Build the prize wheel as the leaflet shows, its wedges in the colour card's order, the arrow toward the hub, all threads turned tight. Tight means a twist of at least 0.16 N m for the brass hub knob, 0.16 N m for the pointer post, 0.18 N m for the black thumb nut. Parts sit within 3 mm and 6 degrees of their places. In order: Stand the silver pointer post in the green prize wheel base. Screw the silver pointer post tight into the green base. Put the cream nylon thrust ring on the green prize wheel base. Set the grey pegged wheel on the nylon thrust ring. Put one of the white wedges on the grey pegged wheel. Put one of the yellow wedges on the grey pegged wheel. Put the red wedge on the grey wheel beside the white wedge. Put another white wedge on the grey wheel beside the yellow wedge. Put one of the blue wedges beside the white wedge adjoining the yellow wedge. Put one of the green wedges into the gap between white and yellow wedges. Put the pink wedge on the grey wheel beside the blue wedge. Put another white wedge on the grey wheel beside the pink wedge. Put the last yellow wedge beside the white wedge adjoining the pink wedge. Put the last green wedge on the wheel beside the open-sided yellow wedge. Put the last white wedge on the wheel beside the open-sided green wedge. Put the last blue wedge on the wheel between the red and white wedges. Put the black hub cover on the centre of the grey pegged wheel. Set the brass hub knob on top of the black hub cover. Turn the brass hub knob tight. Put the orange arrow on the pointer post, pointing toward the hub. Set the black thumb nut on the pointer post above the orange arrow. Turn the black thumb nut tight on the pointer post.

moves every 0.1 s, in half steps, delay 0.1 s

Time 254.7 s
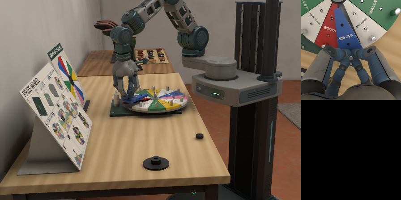C517 R472614639504599511458512410007t500487656i513500657m500513657r488500657e517511669

R505502511499506499500
R501500504501502499500
hold
hold
hold
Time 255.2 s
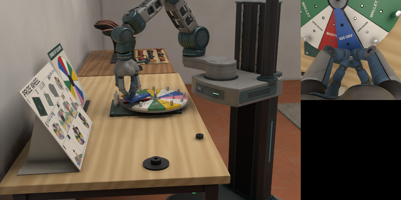C517 R473614642506599511454512412007t500487656i513500657m500513657r488500657e518510671

R500502500500502500500
R500508500500504500500
R500510500500504500500
R500512500
R500512500
R500510500
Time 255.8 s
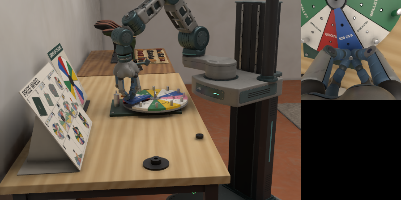C517 R473616642506599511452512413007t500487656i513500657m500513657r488500657e517511670

R500510500t500511494m500481488
R500510500e499510501
R500510500
R500508500
R500510500
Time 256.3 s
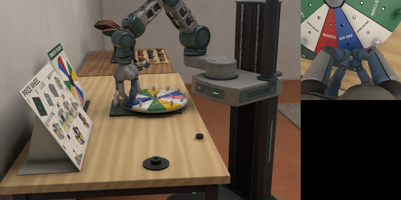C517 R473619642506599511452512413007t500487656i513500657m500513657r488500657e516513670

R501508499
R501504499
hold
hold
hold
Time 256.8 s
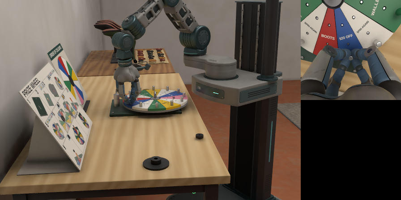C517 R473621641506599511452512413007t500487656i513500657m500513657r487500657e516513669

Rt500506497i487500493m500488494r513500493
Rt500501500i498500499m500498499r502500499
Rt500498500i502500500m500502500r498500500
Rt500496500i504500500m500504500r496500500
Rt500492500i509500500m500508500r491500500
Rt500480500i521500499m500520500r479500499
Rt500484501i517500500m500517501r483500500
Ri511500500m500511500
Rm500504500
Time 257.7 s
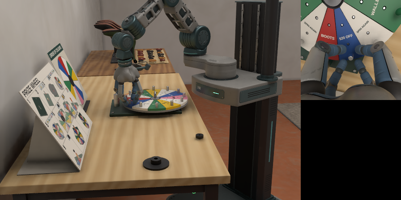C517 R473621641506599511452512413041t500469657i530500657m500529657r470500657e515513669

Rr499500500
R500492500
R500474500
R502460493
R505456476500498500500
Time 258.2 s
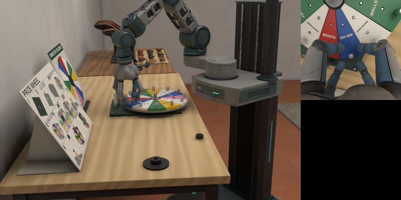C517 R473617641506599511452512413048t500467658i533500657m500533657r467500657e516512670

R511462451499498501500
R518472420497498500500
R523482396497496500500
R528490381497496500500
R529494374496496501500e492520433
